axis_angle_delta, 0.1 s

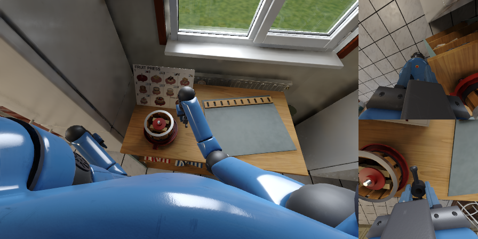R 492 23 188, 0 -1 -100, 27 -96 1, 35. L 268 484 125, -1 0 -100, 82 -57 -1, 36. Base. Camera 95 8 910, 47 6 -88, 12 -99 0

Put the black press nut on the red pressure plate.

right position: -0.6 5.2 1.3; rotation: 0.61 0.09 0.79 0.9; gripper: 0.0
left position: 0.0 0.0 0.0
base: 0.0 0.0 0.0
